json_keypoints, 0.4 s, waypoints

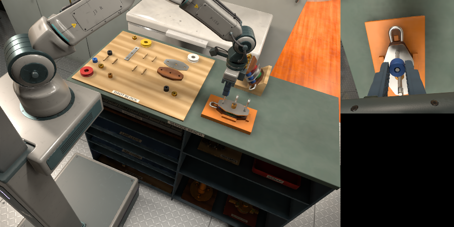R 428 -519 930, 0 -1 -100, 100 -4 0, 23. Base. Camera -315 -535 1585, 62 20 -76, 38 -92 7
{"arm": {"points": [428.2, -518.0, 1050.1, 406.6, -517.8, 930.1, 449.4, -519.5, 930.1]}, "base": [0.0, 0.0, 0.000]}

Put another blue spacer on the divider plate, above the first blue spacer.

{"arm": {"points": [428.9, -518.0, 1000.9, 418.1, -518.7, 881.0, 438.1, -519.3, 880.9]}}
